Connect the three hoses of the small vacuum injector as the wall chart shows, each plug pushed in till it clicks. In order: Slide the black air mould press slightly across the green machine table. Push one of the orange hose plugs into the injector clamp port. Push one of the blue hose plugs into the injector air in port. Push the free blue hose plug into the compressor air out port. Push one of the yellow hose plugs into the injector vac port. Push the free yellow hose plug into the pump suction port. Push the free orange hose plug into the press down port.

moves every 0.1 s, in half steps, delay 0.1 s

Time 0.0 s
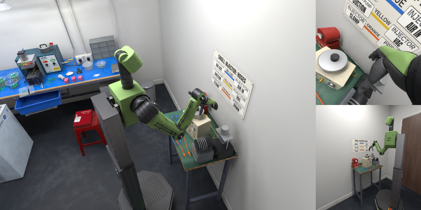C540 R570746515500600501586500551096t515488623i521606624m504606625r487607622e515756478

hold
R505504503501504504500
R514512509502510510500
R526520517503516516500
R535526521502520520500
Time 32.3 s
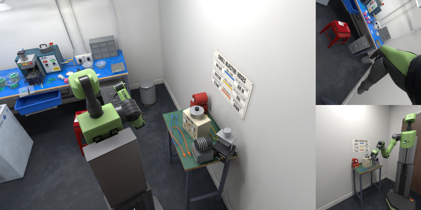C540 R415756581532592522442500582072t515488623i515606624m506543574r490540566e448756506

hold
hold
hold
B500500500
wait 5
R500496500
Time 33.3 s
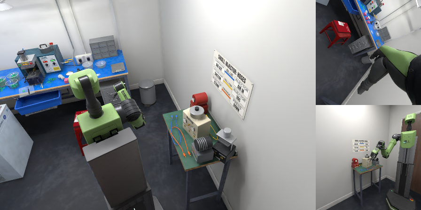C540 R415756581532592522442500582072t515488623i515606624m506543574r490540566e448756506

R500494500e500494500
hold
hold
hold
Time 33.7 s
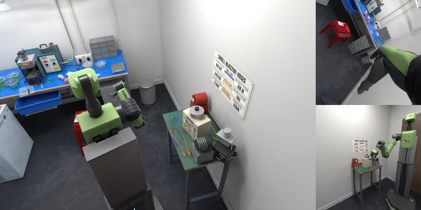C540 R415755581532592522442500582072t515488623i515606624m506543574r490540566e448755506

hold
R523512483498508500500t500508502i500492502
R548526465496518501500t500511502i500489502
R573540448494526501500t500511501i500487501
R587546437494532499500t500510498i500488494
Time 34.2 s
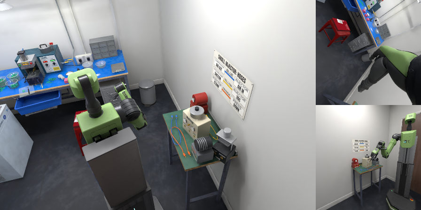C540 R420758577533592519448501585061t516495625i515598626m506543574r490540566e453757503

R592550433494536499500t500509494i500489490
R590550432493538497500t500510487i501488483
R590552432493538497500t500511484i501490487
R590552432495538495500t501511488i501491493
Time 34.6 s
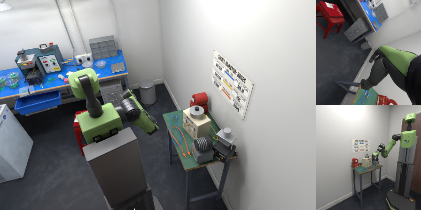C540 R439768563536593506471505596038t516509619i516581615m506543574r490540566e473759492

R590550432495536495500t501513494i501491499
R589550430494538493500t501510498i501495500
R589552428494538493500t500503499i500496500
R587550428496538493500i500498500
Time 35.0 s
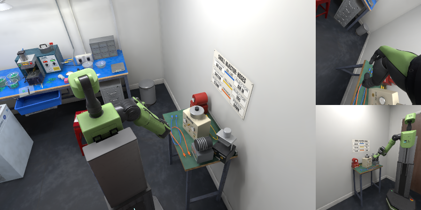C540 R458779548539592492498509600018t517523607i517569608m506543574r490540566e493754481

R587550430496540491500t500499500
R587552430496540491500t500503500
R587554428498540490500t500502499i501496499r500500499
R587552428500538490500t500502500i500499500r499500500
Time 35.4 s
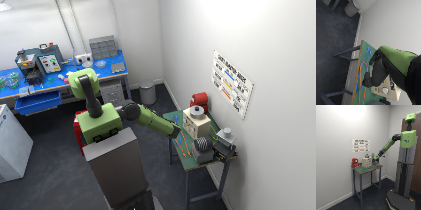C540 R477790532540589478527511596016t517524607i517568608m506543574r490540566e509745471

R587550426500538490500i500501500
R586548425502538489500
R586546423503538487500
R585546421503536487500r501500500
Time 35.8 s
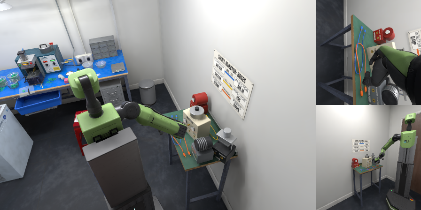C540 R496801516539586468554507584014t517526607i517567608m506543574r489540566e518736463

R584548423503536487500
R584552425503536487500
R583558427506536489500
R577560430506534491500
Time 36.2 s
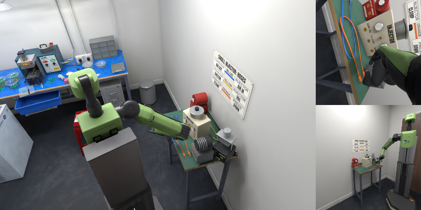C540 R515812499537584460575499566014t517526607i517568608m506543574r490540566e521732455

R561548442505528493500
R540532459503518493500
R520514479
R505504495500502500500
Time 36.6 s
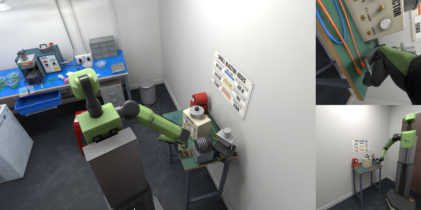C540 R528823487533583455587492549014t517526607i517568608m506543574r490540566e519733449

hold
hold
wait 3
R504510501491504496500
R506520501482508494500
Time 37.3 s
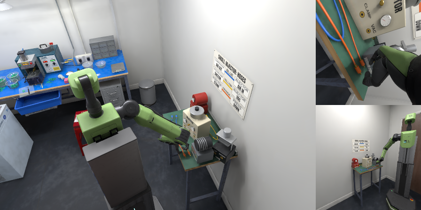C540 R529823486533583455587492549014t517526607i517568608m506543574r490540566e519733449

R504524499478510494500
R500522498478510494500
R493520497477508497500
R489520496479508498500
